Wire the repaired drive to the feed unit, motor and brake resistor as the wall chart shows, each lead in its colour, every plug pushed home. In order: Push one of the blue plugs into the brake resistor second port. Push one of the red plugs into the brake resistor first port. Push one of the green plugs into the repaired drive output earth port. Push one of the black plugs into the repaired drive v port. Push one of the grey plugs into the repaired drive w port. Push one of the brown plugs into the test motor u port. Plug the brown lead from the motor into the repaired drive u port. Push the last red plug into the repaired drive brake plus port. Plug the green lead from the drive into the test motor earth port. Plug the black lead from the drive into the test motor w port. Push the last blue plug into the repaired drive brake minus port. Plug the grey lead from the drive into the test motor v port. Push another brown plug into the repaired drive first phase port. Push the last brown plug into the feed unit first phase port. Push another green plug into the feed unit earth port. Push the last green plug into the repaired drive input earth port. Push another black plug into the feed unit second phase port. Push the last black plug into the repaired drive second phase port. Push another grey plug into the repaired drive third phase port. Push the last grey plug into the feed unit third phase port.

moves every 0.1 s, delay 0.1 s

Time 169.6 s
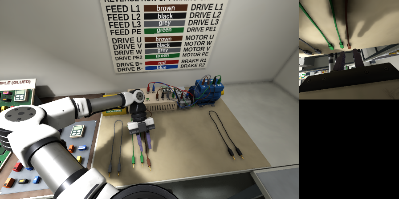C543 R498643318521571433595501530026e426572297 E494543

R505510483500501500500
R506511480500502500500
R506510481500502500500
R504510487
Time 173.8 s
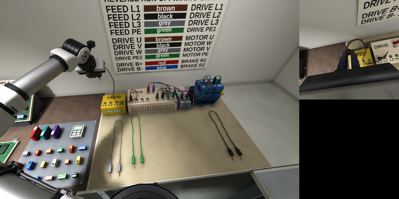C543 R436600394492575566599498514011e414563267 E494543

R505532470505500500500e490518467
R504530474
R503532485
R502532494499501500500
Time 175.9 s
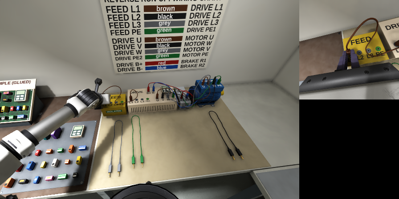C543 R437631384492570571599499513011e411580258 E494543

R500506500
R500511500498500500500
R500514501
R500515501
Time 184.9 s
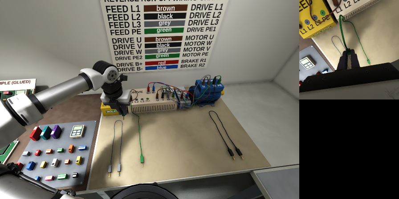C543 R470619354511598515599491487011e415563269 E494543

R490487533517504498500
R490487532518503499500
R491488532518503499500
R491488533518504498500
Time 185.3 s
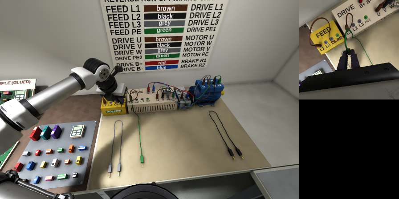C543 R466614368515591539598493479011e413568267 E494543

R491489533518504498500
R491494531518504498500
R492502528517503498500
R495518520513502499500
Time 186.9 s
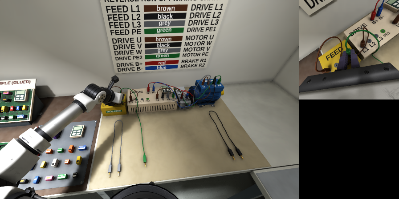C543 R461629386521570568595501469011e412591264 E494543

R500508500
hold
R500503500
hold
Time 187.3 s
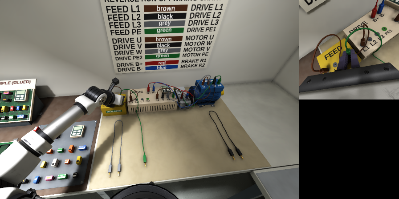C543 R461631386521570568595501469011e412592264 E494543

hold
R501507500
R501511501499500500500
R501513501
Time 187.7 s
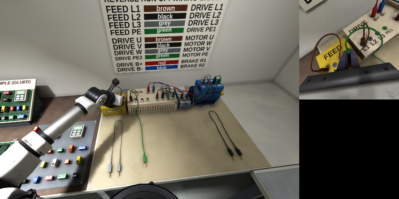C543 R461633387521570569595501470011e412593264 E494543

R501515501498500500500
R501516502
R501514502497500501500
hold
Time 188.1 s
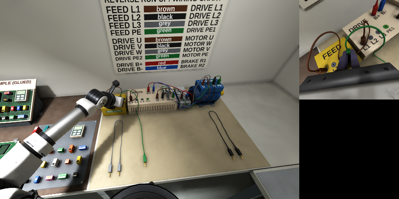C543 R461634387521569569595501470011e412594265 E494543

hold
R501510501497500500500
R501505501498500500500
R501502500
R501499500499500500500
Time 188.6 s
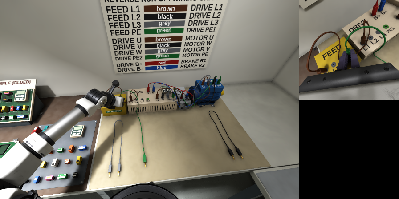C543 R461634386521570569595501470011e412593264 E494543

hold
hold
R501499500500501500510
R501499500500501500509
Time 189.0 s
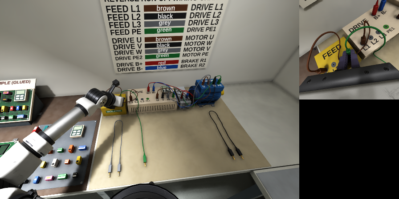C543 R461634386521570568595501470011e412593264 E494543

hold
hold
hold
R499500500
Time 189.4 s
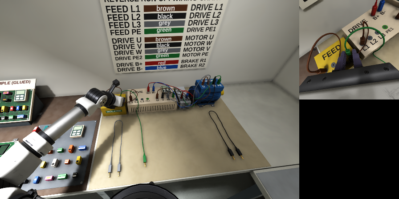C543 R461633386521570568595501469020e412593264 E494543

R497494495
R495485486
R495479477498499500500
R498478472495498501500
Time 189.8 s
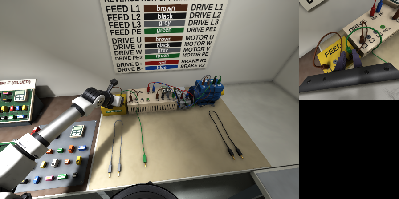C543 R460628381521571568595501470020e411589259 E494543

R502483471490497502506
R506490473486496502500
R509496475483495502500
R511499478483495502500
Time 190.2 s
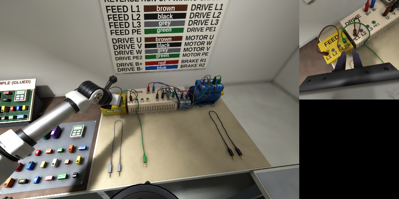C543 R462623369515583554597498476021e411577257 E494543

R513501479483496503500
R513501480482495503500
R512501480482495502500
R512502480482495502500
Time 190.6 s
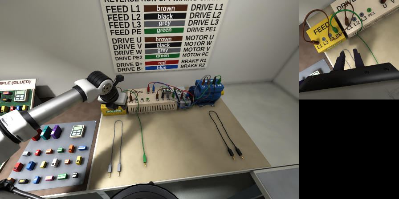C543 R467623360509594532599496484026e413566265 E494543

R512502480483495503500
R512503480483495503500
R512504479482495502500
R512505479482495501500
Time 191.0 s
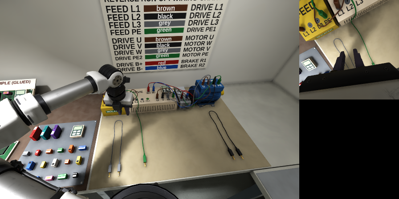C543 R473624351504600507600497492026e417560274 E494543

R512506480483496501500
R513508479483496501500
R513509479482495501500
R513510479482495501500
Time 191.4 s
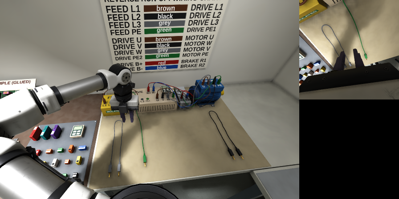C543 R478628342503598481600497500026e421559283 E494543

R513512479482495501500
R513513479483495500500
R513515479483495499500
R513516479482495499500
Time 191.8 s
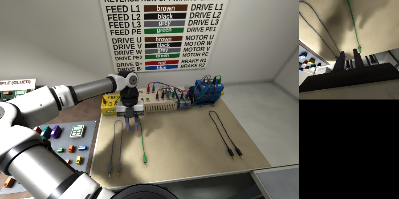C543 R484633333505590457600498508026e424563291 E494543

R513518479482495500500
R513519480483495499500
R512517482485496499500
R509513485488497499500
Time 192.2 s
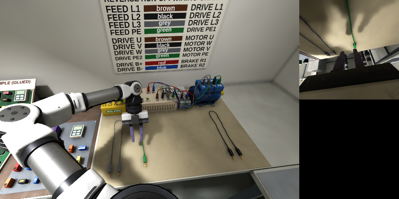C543 R490641324510576436599500515026e426571297 E494543

R506509490492498499500
R503504495
hold
hold
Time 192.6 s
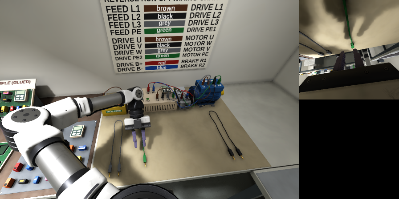C543 R491643322512571431598500517026e426574298 E494543

hold
R506506494500501500500
R511512488500502500500
R511515485500502500500
R508515484500502500500e500505501
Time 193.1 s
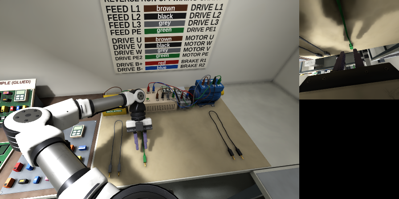C543 R494646318510571431599500515026e427577299 E494543

R505515484e499504499
R503513486
R501508492
hold
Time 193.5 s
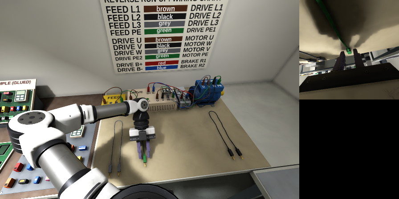C543 R496653312509571431599500514026e426579298 E494543

hold
R500500500500500500474
hold
hold
hold
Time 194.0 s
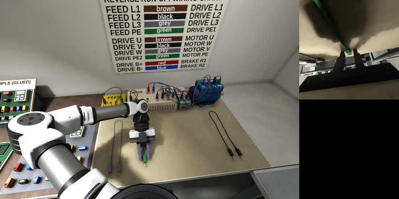C543 R496653312510571431599500514013e426579298 E494543

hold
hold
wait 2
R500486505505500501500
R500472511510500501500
